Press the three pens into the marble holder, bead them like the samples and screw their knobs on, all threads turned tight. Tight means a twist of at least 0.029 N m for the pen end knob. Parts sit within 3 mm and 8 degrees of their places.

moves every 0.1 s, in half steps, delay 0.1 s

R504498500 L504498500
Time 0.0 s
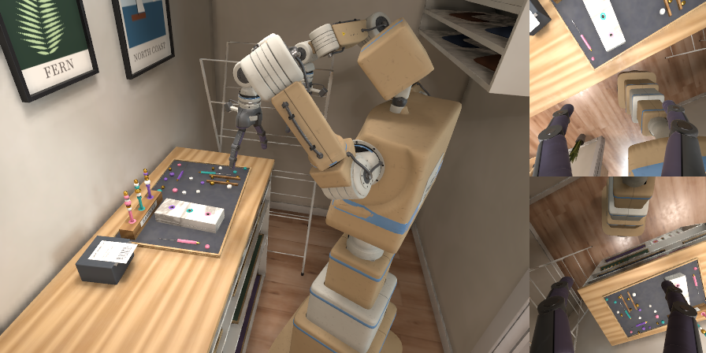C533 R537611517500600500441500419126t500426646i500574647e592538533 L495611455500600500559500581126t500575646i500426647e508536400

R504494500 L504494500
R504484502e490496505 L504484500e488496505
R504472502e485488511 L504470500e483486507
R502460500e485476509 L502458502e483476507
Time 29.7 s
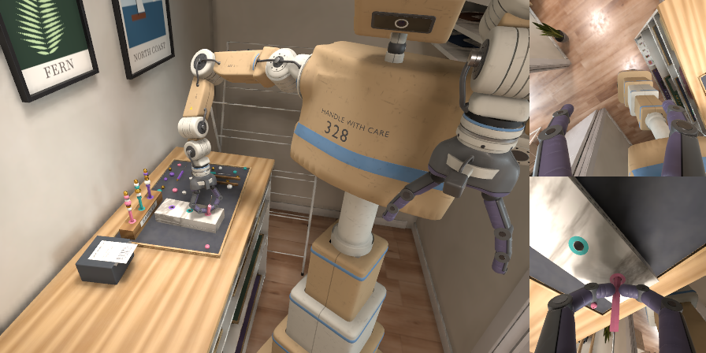C533 R459682475512597480585500553004t500489630i500509631e461567518 L567573333500600500424500565126t500575646i500426647e621503335

hold
hold
Ri500498498
Rt500501500i500499500
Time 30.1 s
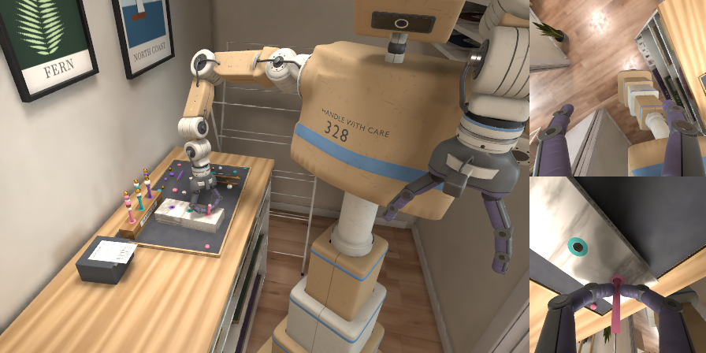C533 R459683476512597480585500553004t500489630i500509631e461567518 L567573333500600500424500565126t500575646i500426647e621503335

Rt500499500i500501500
Rt500496500i500503500
Rt500494500i500505500
Rt500494500i500508500
hold
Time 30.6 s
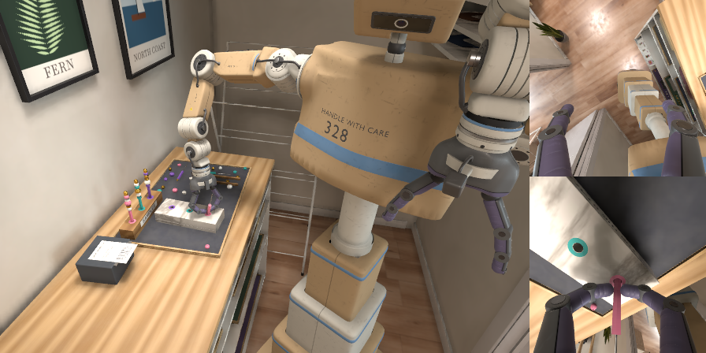C533 R459683476512597480585500553012t500484630i500513631e461567518 L567573333500600500424500565126t500575646i500426647e621503335

hold
hold
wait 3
R504496500
R504492498504500502500
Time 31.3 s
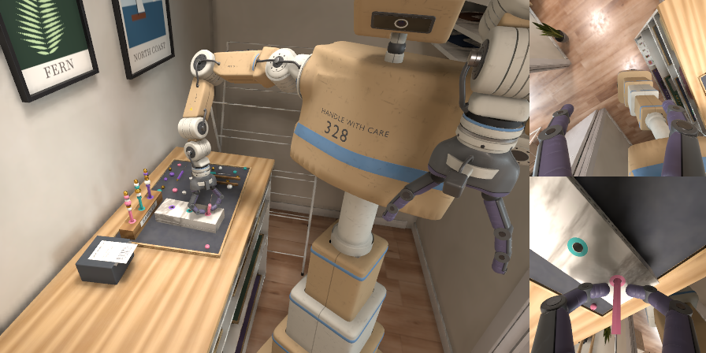C533 R459683475512597480585500553020t500481630i500518631e461567518 L567573333500600500424500565126t500575646i500426647e621503335

R506486494508500505500
R509480489511500507500
R511474487515500509500
R511474487517500511500
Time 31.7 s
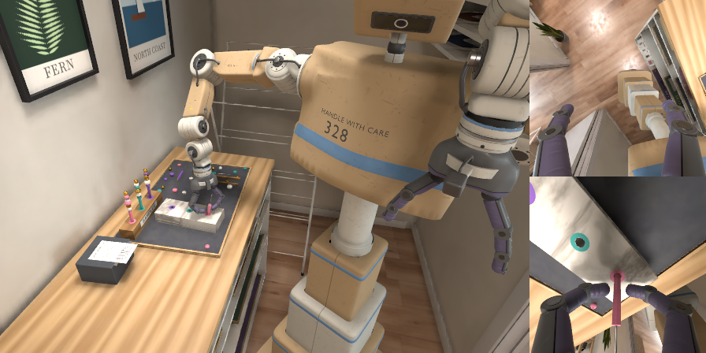C533 R460680474508599487585500553020t500481630i500518631e460567517 L567573333500600500424500565126t500575646i500426647e621503335

R511476485517500511500
R509480489515500509500
R505484492511500507500e488508477
Re491500485
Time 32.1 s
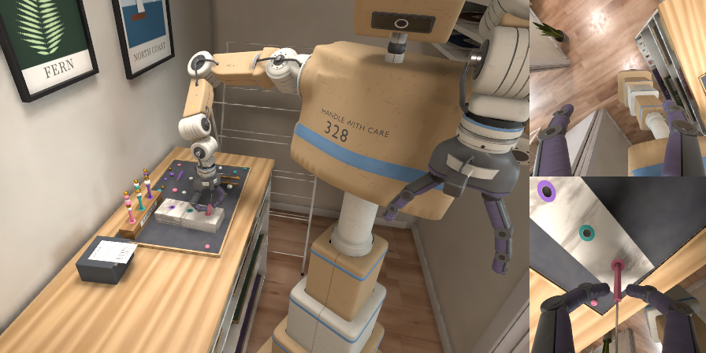C533 R461675472501600498585500553020t500481630i500518631e458569513 L567573333500600500424500565126t500575646i500426647e621503335

hold
hold
R504496500
R504496500
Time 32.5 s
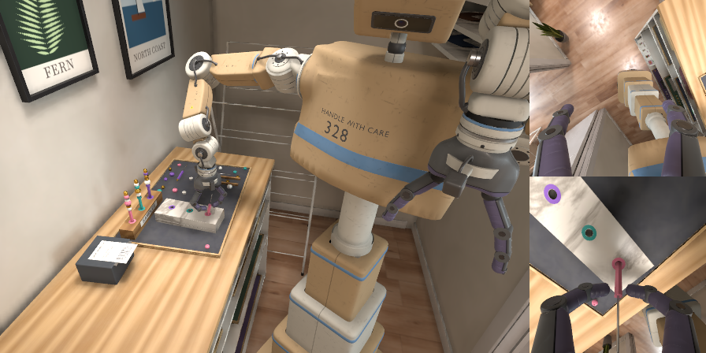C533 R461675471500600499585500553020t500481630i500518631e458568513 L567573333500600500424500565126t500575646i500426647e621503335

Rt500507500i500495500
hold
Ri500495500
Rt500503500i500495500
Rt500502500i500495500
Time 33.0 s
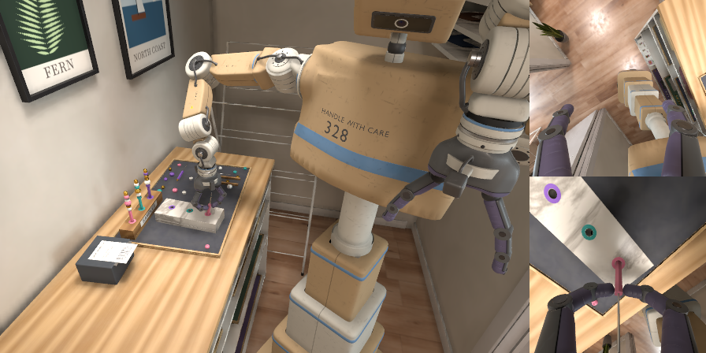C533 R461675471500600499585500553009t500488630i500514631e458569513 L567573333500600500424500565126t500575646i500426647e621503335

Rt500503500i500495500
Rt500504500i500495500
Rt500504500i500495500
Rt500504500i500496500
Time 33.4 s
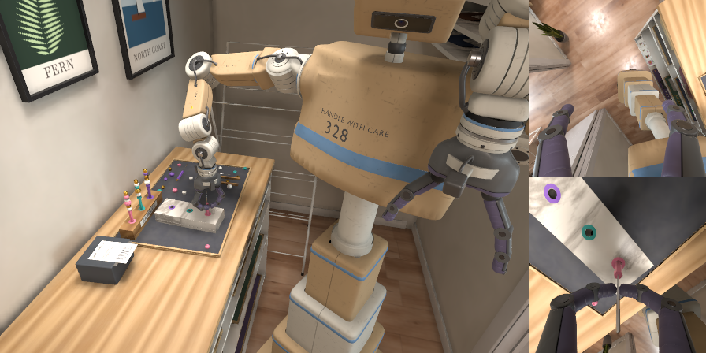C533 R461675471500600499585500553000t500492630i500508631e458569513 L567573333500600500424500565126t500575646i500426647e621503335

Rt500501499i500496498
Rt500502498i500495497
R502496504
R500496506
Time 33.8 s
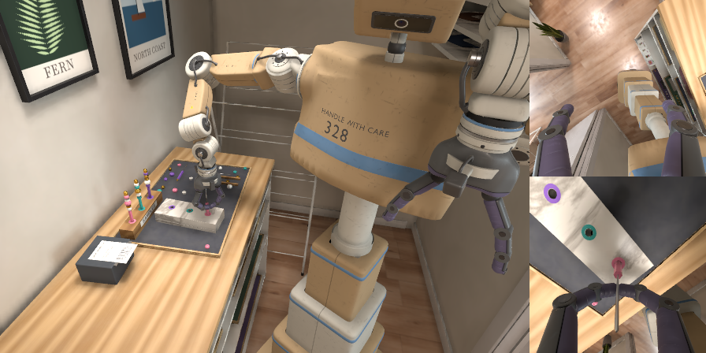C533 R461675471500600499585500553000t500493630i500506631e458568513 L567573333500600500424500565126t500575646i500426647e621503335

R497496512
R495498516
R495502516
R495506514i500497498
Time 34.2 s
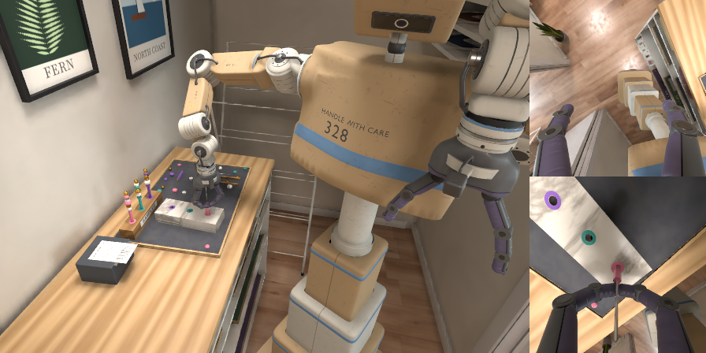C533 R460675474500600499585500553000t500493630i500506631e459567515 L567573333500600500424500565126t500575646i500426647e621503335

R497504510
R499504510i500496498
hold
hold
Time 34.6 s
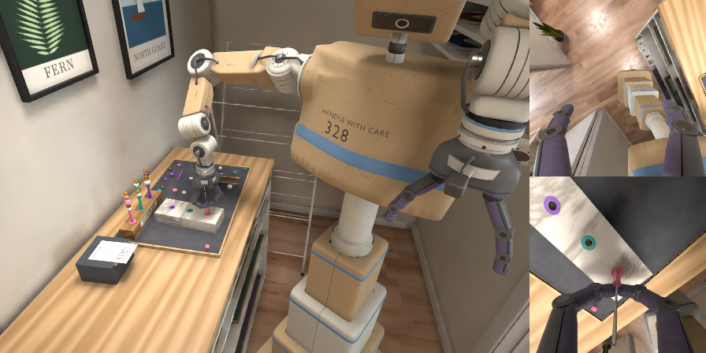C533 R459676475500600499585500553000t500493630i500506630e459567515 L567573333500600500424500565126t500575646i500426647e621503335

Rt500503499
hold
R501500508
R504498504t500499500i500500499
R506496500t500493500i500508500
R506494500t500488501i500513500
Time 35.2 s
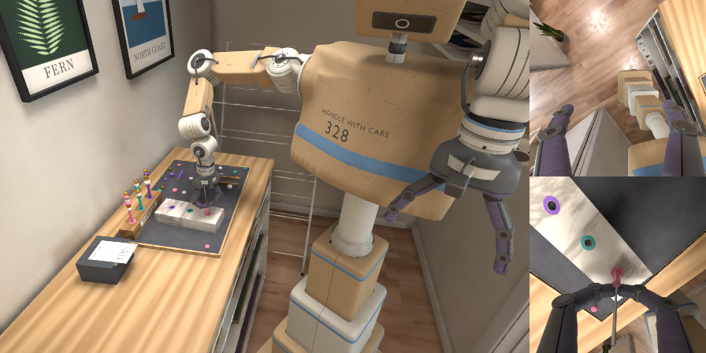C533 R459676475500600499585500553000t500492630i500506630e459567515 L567573333500600500424500565126t500575646i500426647e621503335

R504492500t500489502
R500490502t500492500
R498488502t500498499
R498486504
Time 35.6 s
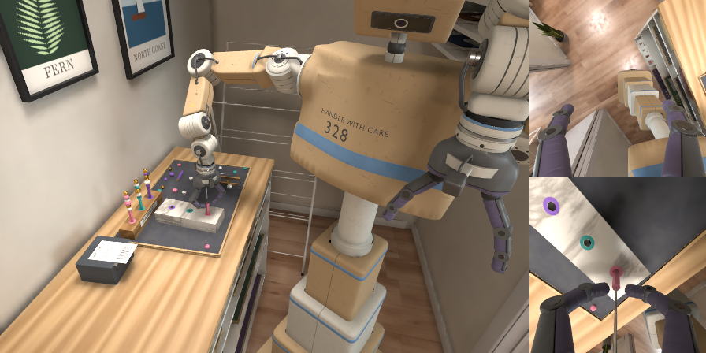C533 R459675475500600500585500553022t500479631i500518630e459566516 L567573333500600500424500565126t500575646i500426647e621503335

R499484508
R499486508
R498488506
hold
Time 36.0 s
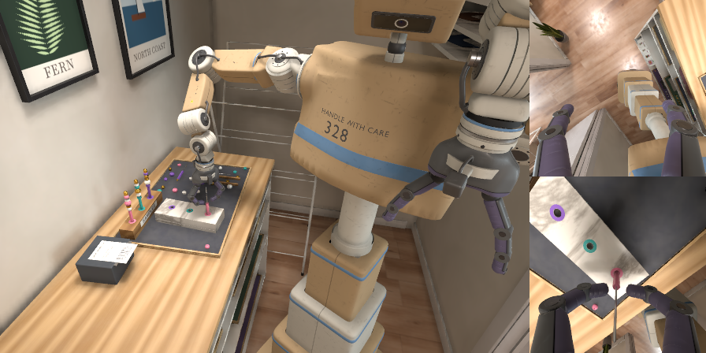C533 R458672477500600499585500553022t500480630i500519630e460565517 L567573333500600500424500565126t500575646i500426647e621503335

hold
hold
hold
hold
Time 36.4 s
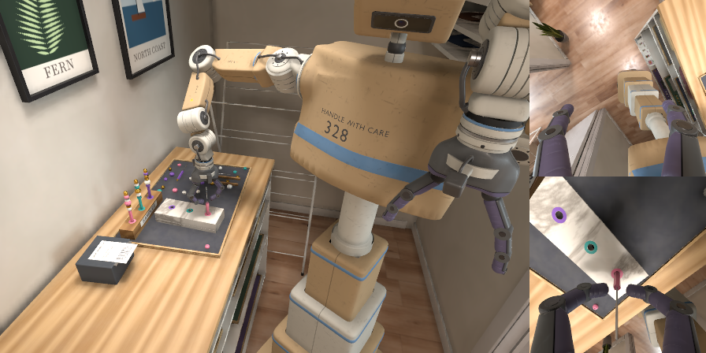C533 R458672477500600499585500553022t500480630i500519630e460564517 L567573333500600500424500565126t500575646i500426647e621503335

hold
hold
hold
hold
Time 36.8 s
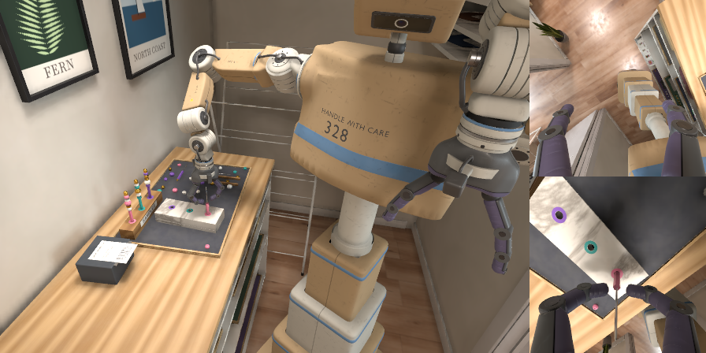C533 R458672477500600499585500553022t500480630i500519630e460564517 L567573333500600500424500565126t500575646i500426647e621503335

hold
hold
R504496498t500506500i500495500
R506496496
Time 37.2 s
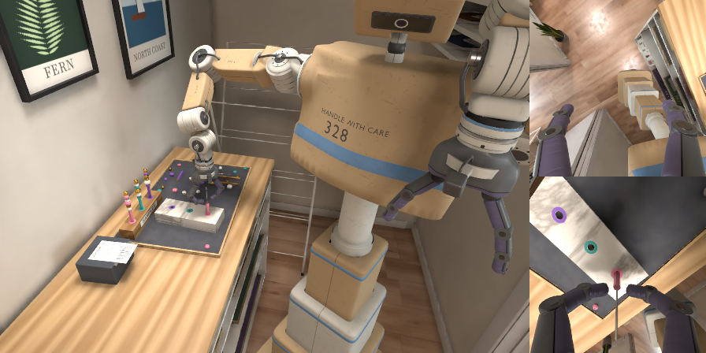C533 R458672477500600500585500553022t500480630i500518630e460565517 L567573333500600500424500565126t500575646i500426647e621503335

Rt500505500i500495500
Rt500503500i500495500
R504498500t500502500i500495500
Rt500503500i500495500
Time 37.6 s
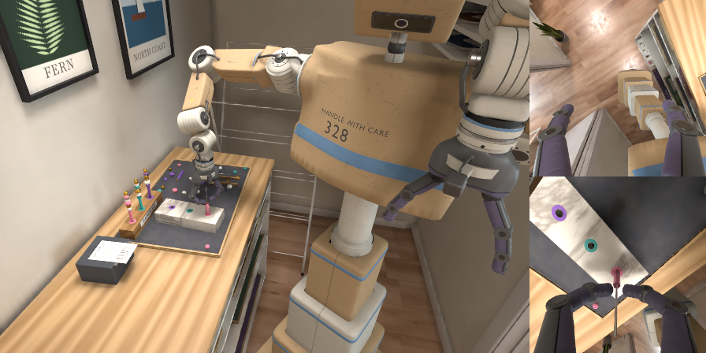C533 R459672476500600499585500553009t500487630i500512631e460565517 L567573333500600500424500565126t500575646i500426647e621503335

Rt500503500i500495500
Rt500504500i500495500
Rt500504500i500495500
Rt500499500i500499500
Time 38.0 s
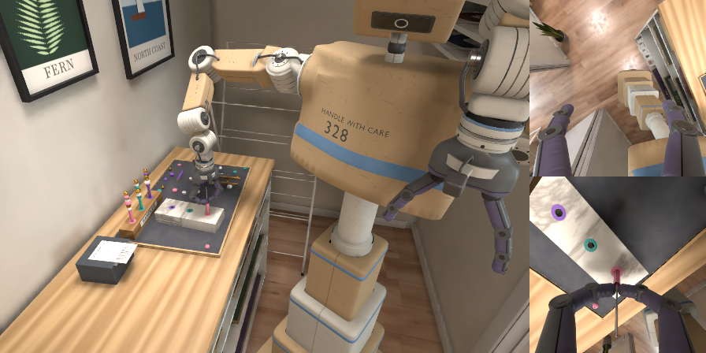C533 R459672476500600499585500553000t500491630i500507631e460565517 L567573333500600500424500565126t500575646i500426647e621503335

Rt500501498i500496497
Rt500504497i500493495
Rt500506496i500491494
hold
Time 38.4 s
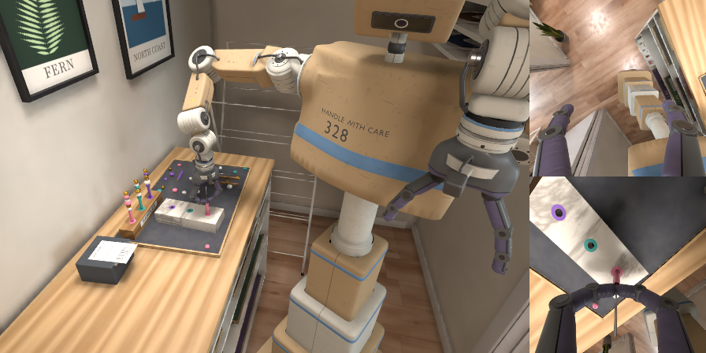C533 R459672476500600499585500553000t500491629i500505630e460565517 L567573333500600500424500565126t500575646i500426647e621503335

Rt500506497i500491495
Rt500504498i500494497
Rt500503499i500495498
Rt500505497i500492495
R502500502t500506496i500490494
R502508502
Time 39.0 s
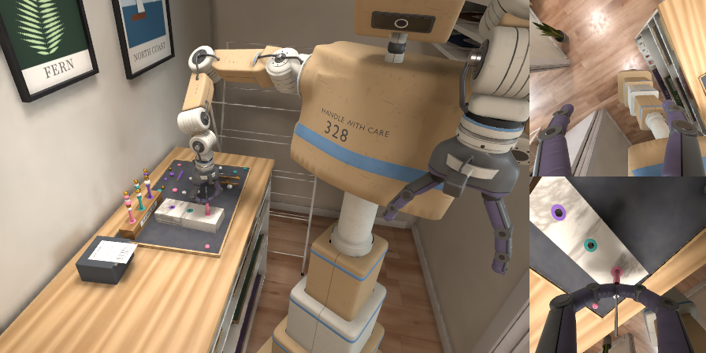C533 R459672476500600499585500553000t500491629i500505630e460565517 L567573333500600500424500565126t500575646i500426647e621503335

R504516500
R504520500t500507497i500488493
R502522502t500509496i500486492
Rt500510495i500483491
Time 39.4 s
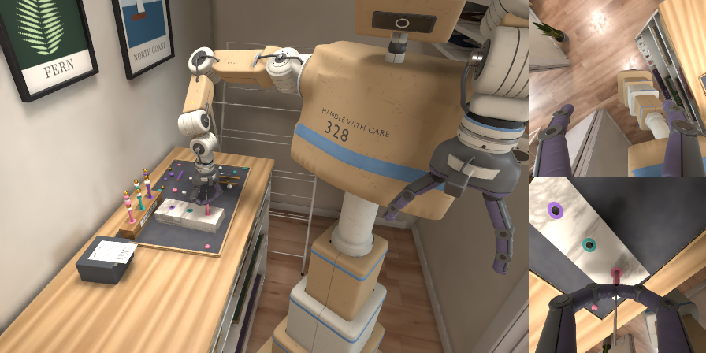C533 R459674476500600499585501553000t500491627i500506628e459566516 L567573333500600500424500565126t500575646i500426647e621503335

R502520504t500512495i500481490
Rt500513494i500479488
R502516504
R502502504
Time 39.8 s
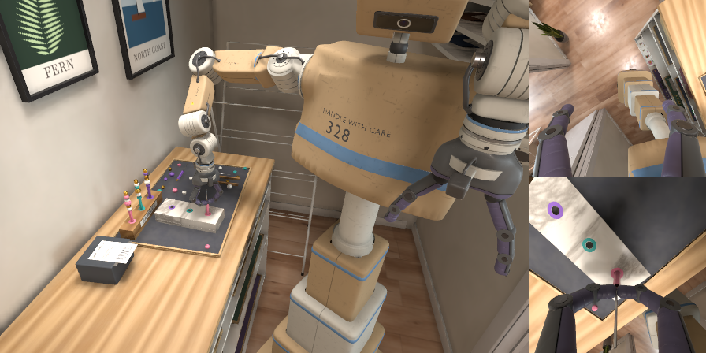C533 R459674476499600499585501553000t500491627i500506627e459566516 L567573333500600500424500565126t500575646i500426647e621503335

R502490504
R502490502t500514492i500479486
R502492502t500514490i500479483
hold
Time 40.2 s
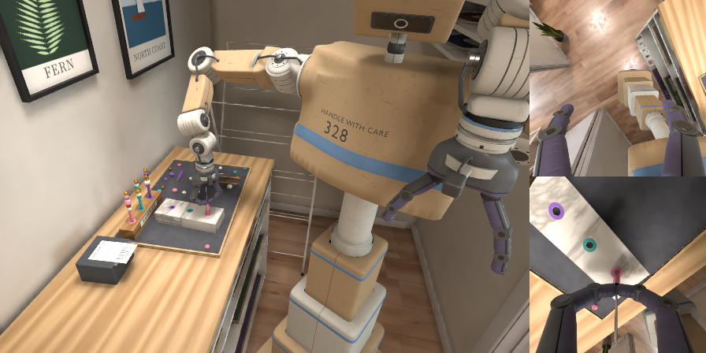C533 R459673476500600500585500553000t500492630i500505631e459566516 L567573333500600500424500565126t500575646i500426647e621503335

hold
Rt500510492i500483487
Rt500504497i500493496
Rt500499500i500501500
Rt500497500i500503500
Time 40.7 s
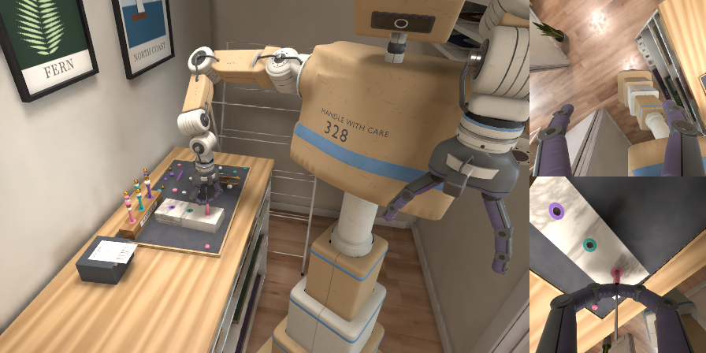C533 R459673476500600500585500553000t500491629i500505631e459566516 L567573333500600500424500565126t500575646i500426647e622503335

Rt500495500i500505500
Rt500486501i500515499
Rt500488501i500513500
Rt500495500i500509500
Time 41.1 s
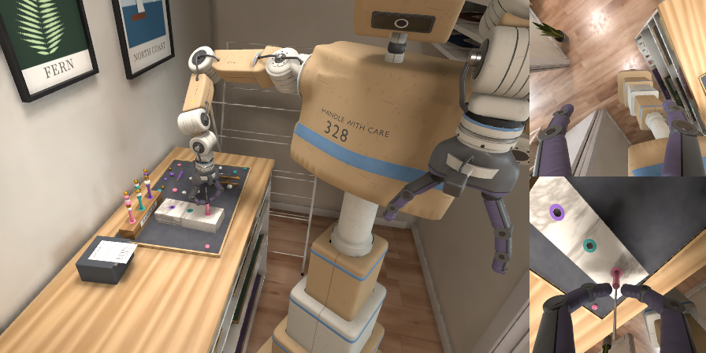C533 R459673476500600500585500553022t500479631i500517630e459565517 L567573333500600500424500565126t500575646i500426647e621503335

Ri500503500
hold
R502494500
R502484500
R504472502
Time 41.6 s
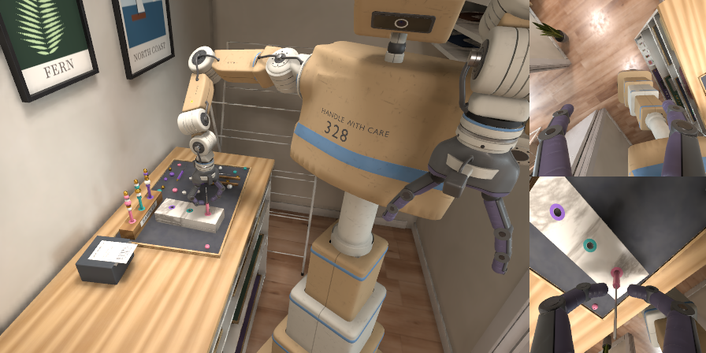C533 R459672476500600499585500553024t500479630i500520630e460565517 L567573333500600500424500565126t500575646i500426647e621503335

R504450502
R502432500
R502420500
R500414500
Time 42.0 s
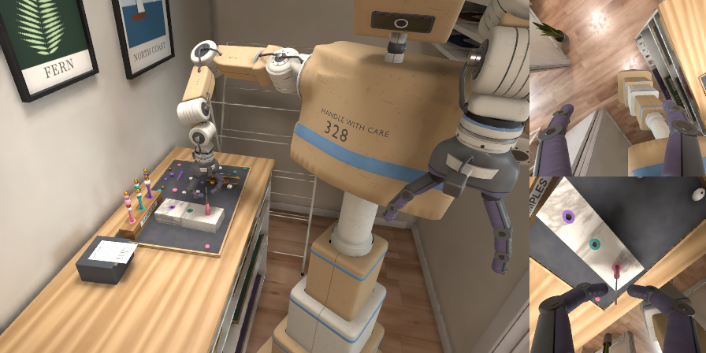C533 R459661476500600499585501553024t500479630i500520630e462559522 L567573333500600500424500565126t500575646i500426647e621503335

R494406498
R486408497
R486426497
R490450497
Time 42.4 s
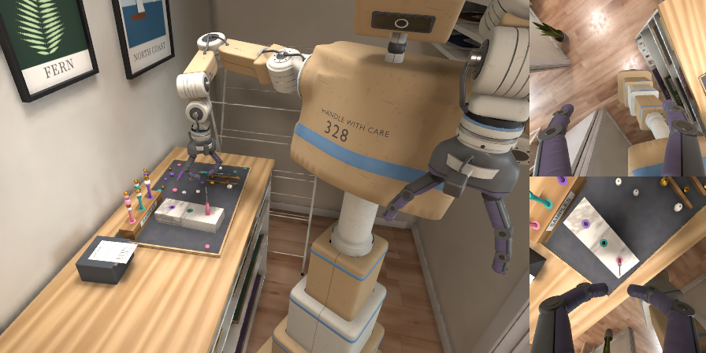C533 R456641476499600499585501553024t500479630i500520630e465554525 L567573333500600500424500565126t500575646i500426647e621503335

R490462497e496490494 Le496500500
R490464499e495478492 Le496500500
R492462499e497472492
R492460497e500470494
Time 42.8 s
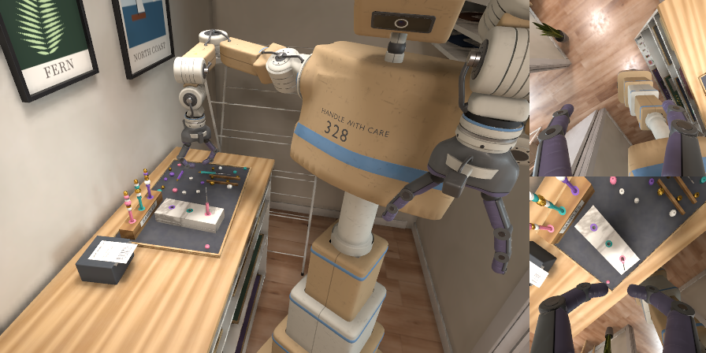C533 R453633475500600500585500553024t500479630i500520630e465550524 L567573333500600500424500565126t500575646i500426647e621503335

R488446495e501458492
R484424495e505438488
R496426496e513428493
R526462504e522444500
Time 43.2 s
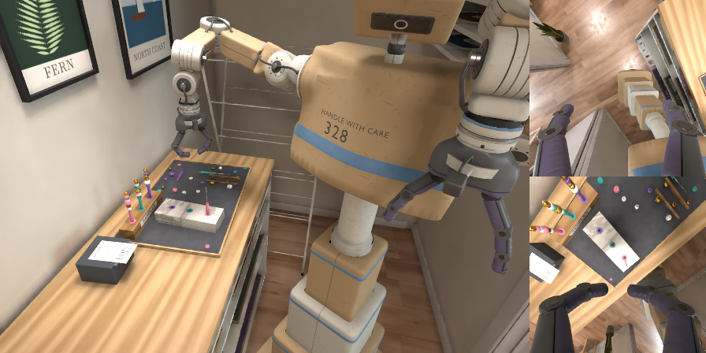C533 R450620474500600500585500553024t500479630i500520630e467537523 L567573333500600500424500565126t500575646i500426647e621503335

R545492511e524460504
R545508511e518472501
R531510508e510480499
R514504503
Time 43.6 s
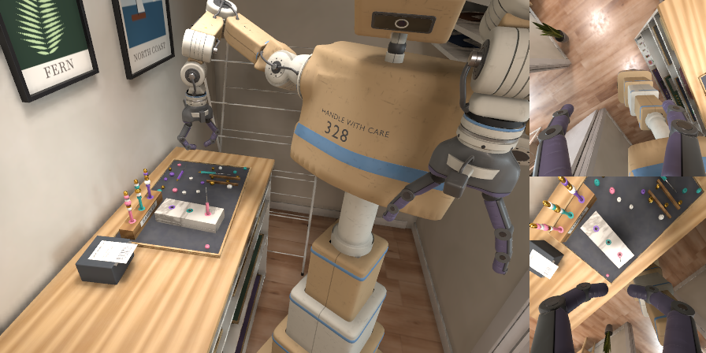C533 R458619476500600500585500553024t500479630i500520630e471529524 L567573333500600500424500565126t500575646i500426647e621503335

R506500500
hold
hold
R504496502
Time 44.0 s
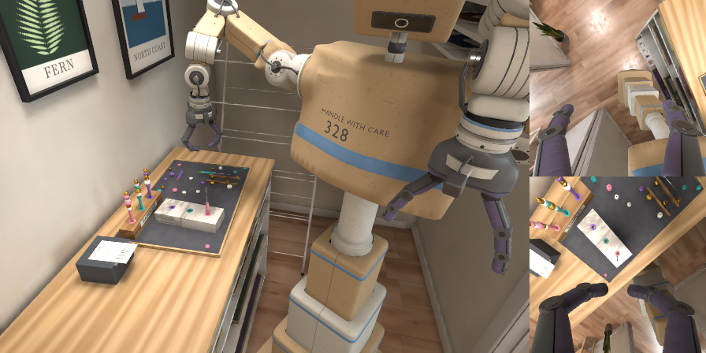C533 R459620476500600499585500553024t500479630i500520630e471529524 L567573333500600500424500565126t500575646i500426647e621503335

hold
B495497500
B486492501
B477487502
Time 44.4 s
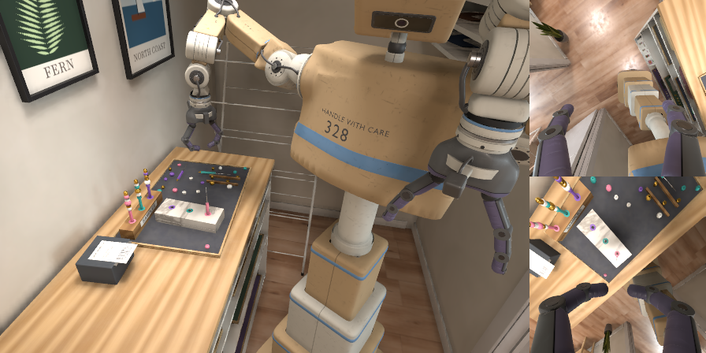C533 R459620478500600500585500553024t500479630i500520630e472529527 L567574335500600501424500565126t500575646i500426647e622503338

B469483502
B462479502
B455475502
B453474503
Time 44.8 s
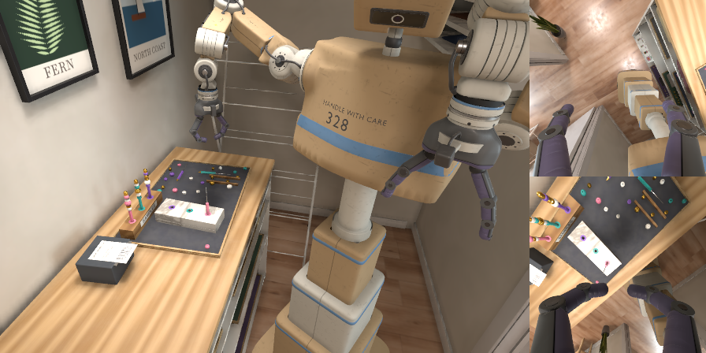C533 R463620497500600499584500554024t500479630i500520630e476529545 L572573355500600500424500565126t500575646i500426647e627503357

B451473503
B451473503
B453474502
B458477502
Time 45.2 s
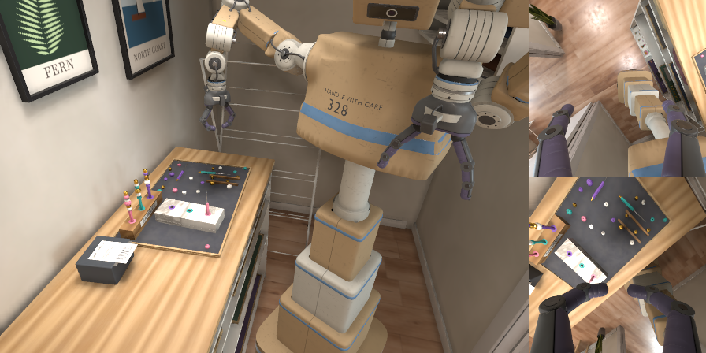C533 R467620519500600499584500554024t500479630i500520630e479529567 L578573378500600500423500564126t500575646i500426647e632503381

B464480502
B473485502
B482490501
B491495500
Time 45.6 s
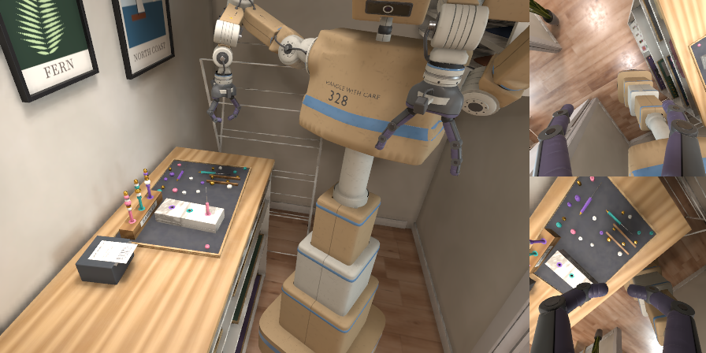C533 R470620534500600499584501555024t500479630i500520630e481529581 L581573393500600500423500564126t500575646i500426647e635503395

hold
hold
hold
hold
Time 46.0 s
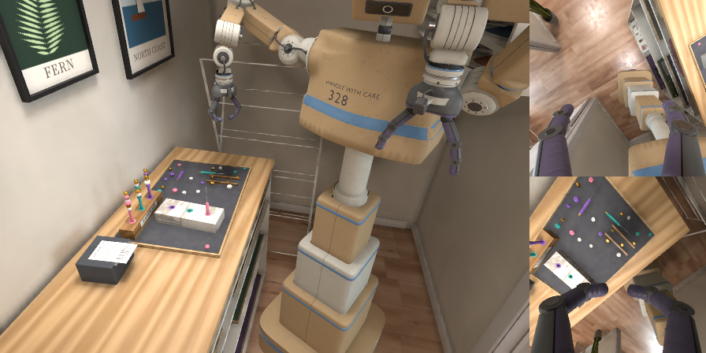C533 R470620533500600500584500555024t500479630i500520630e481529582 L581574392500600500423500564126t500575646i500426647e635503396

hold
hold
hold
hold
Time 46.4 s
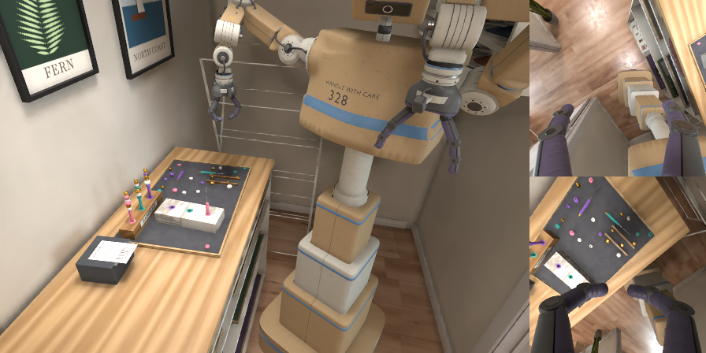C533 R470620534500600499584500555024t500479630i500520630e481529582 L581573393500600500423500564126t500575646i500426647e635503396

R504500500 L504500500
R504510502e498516500 L504510502e498512500
R504524502e498534500 L504526502e498530500
R502538502e496546500 L504540502e498542498
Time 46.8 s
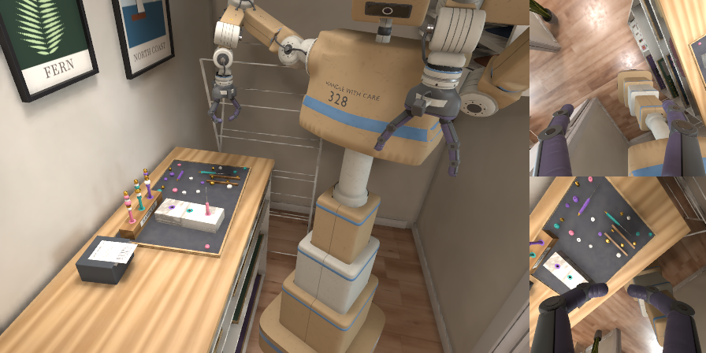C533 R470622533500600499584500555024t500479630i500520630e481530582 L581575393500600500423500564126t500575646i500426647e635504396

R502546500e494550498 L504548500e498546494
R504546500e494548498 L504546500e498546496
R504540502e498546500 L504542500e498542498
R504536502e498544500 L504538502e498540500
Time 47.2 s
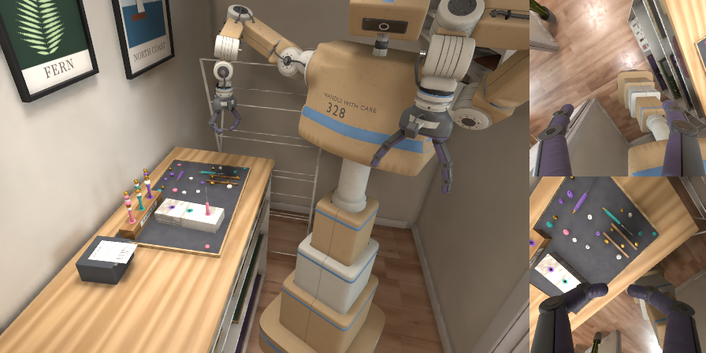C533 R470634533500600499584500555024t500479630i500520630e481543582 L581587393500600500423500564126t500575646i500426647e635516395

R504524502e502536500 L504526502e496534506
R504510502e502522500 Le496520506
R502498500
hold
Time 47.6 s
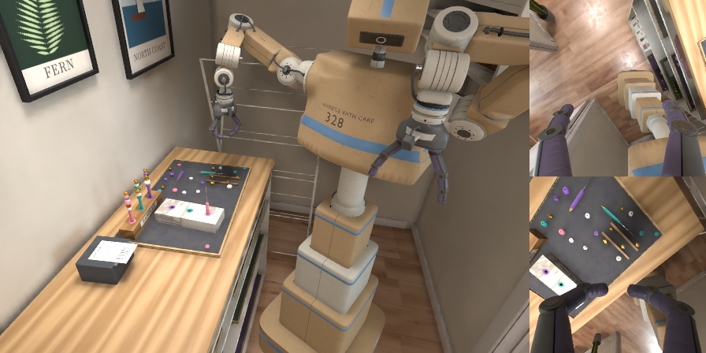C533 R470637533500600499584500555024t500479630i500520630e481548582 L581590393500600500423500564126t500575646i500426647e635521396

hold
hold
R491510507498506498500t500501500e502496500
R471526516494512496500t500504498i500494498e504502502
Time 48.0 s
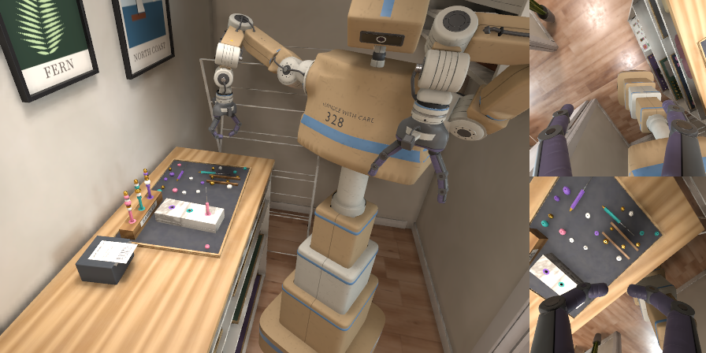C533 R469638534501600499585500553024t500480630i500520630e481548582 L581591393500600500423500564126t500575646i500426647e635521396

R446548526490520497500t500501500i500499500e501516508
R424566534488528495500t500505498i500492497
R413578543486534495500t500499501i500500501
R407582545484536495500t500503499i500494498
